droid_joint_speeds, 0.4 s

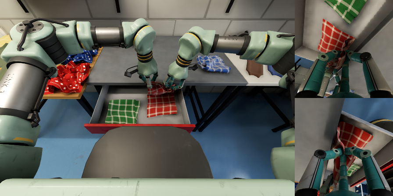R joints 100 35 -101 103 -108 88 52, 505 -120 789, 6 16 -98, -98 18 -3, 2, tips 0 -10 143, 9 4 142, -7 2 142. L joints 100 15 -97 92 -107 93 108, 499 -12 809, 2 -13 -99, 50 86 -10, 0, tips 0 8 144, 6 -7 144, -7 1 143. Torso joints 174. Base. Head 0 52. Camera 102 -1 1203, 62 0 -79, 0 -100 0

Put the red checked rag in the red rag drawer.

[-0.04, 0.03, -0.02, 0.09, -0.03, -0.03, 0.05, 0.88, 0.000, 0.000, 0.000, 0.000, 0.000, 0.000, 0.000, 0.000, 0.000, -0.07, 0.01, 0.00, 0.09, -0.02, -0.03, 0.09, 0.82, 0.000, 0.000, 0.000, 0.000, 0.000, 0.000, 0.000, 0.000, 0.000, 0.000, 0.000, 0.000, 0.000, 0.00, 0.00]
